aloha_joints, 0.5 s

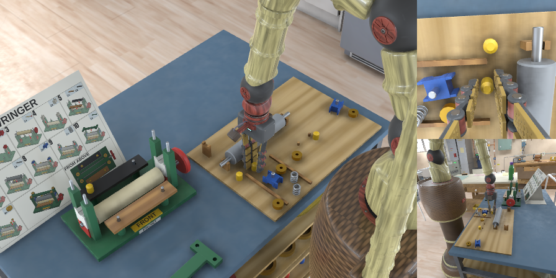R joints 5 24 49 94 0 12 85, 477 -42 895, 0 0 -100, 100 -1 0, 22. Torso joints 413. Base. Camera -245 782 2110, 52 -47 -71, -70 -71 -4
[0.095, 0.427, 0.859, 1.648, 0.003, 0.207, 1.479, 0.17, 0.413, 0.000, 0.000, 0.000]

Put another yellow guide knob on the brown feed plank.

[0.094, 0.426, 0.859, 1.648, 0.002, 0.208, 1.479, 0.07, 0.413, 0.000, 0.000, 0.000]
